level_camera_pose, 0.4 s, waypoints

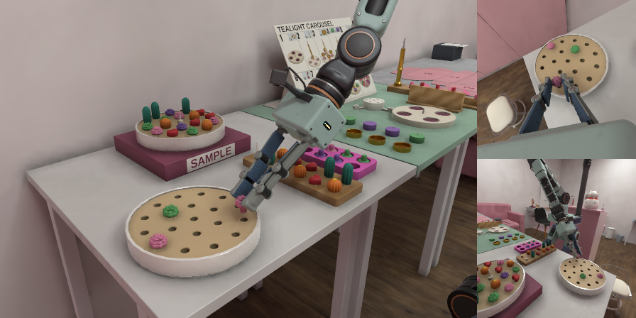R 12 299 528, -63 70 -33, -46 1 89, 25. Camera 377, -1 41 91, 100 2 0
R503575382437570467454501589025

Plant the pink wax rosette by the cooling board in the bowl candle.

R503579382437570467454501589020
